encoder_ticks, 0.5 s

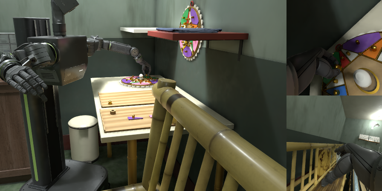R joints 114 125 -96 122 52 -37 61, 390 -576 259, 72 1 -69, 53 -65 54, 81, tips 13 -10 103, 18 89 104, 3 90 105, -11 90 102, -24 88 86. L joints 85 111 -100 82 93 -39 2, 306 711 53, 0 0 -100, -86 -52 0, 10, tips 13 -27 104, 20 -51 105, 5 -50 105, -9 -35 51, -18 -33 47. Torso joints 577. Base. Camera 815 -1084 437, -27 92 -29, 96 29 1
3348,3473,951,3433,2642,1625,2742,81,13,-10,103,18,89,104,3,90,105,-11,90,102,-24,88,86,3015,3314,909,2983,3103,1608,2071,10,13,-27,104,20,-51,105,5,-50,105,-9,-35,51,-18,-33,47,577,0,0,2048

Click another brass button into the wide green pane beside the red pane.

3348,3473,951,3433,2642,1625,2742,81,13,-10,103,18,89,104,3,90,105,-11,90,102,-24,88,86,3014,3316,898,2987,3104,1622,2072,0,14,-31,103,20,-48,105,5,-49,105,-9,-35,51,-18,-33,48,577,0,0,2048
